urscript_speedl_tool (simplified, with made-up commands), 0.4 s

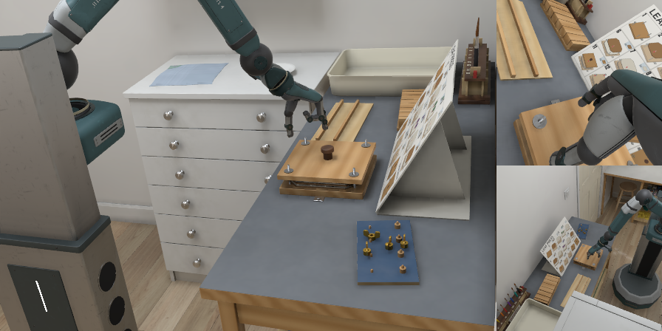R 77 603 1405, 0 100 2, 97 -1 24, 51, tips 16 1 124, 15 92 127, 6 43 74. Base. Camera 711, -5 44 90, 99 12 0

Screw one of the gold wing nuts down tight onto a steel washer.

speedl(in_tool([-0.223, -0.009, -0.006, -0.01, -0.10, 0.27]), a=5)
rq_move(178)
set_thumb([0.000, 0.028, 0.000])
set_index([0.000, -0.031, 0.001])
set_middle([0.000, 0.000, 0.000])
set_base([0.000, 0.000, 0.000])
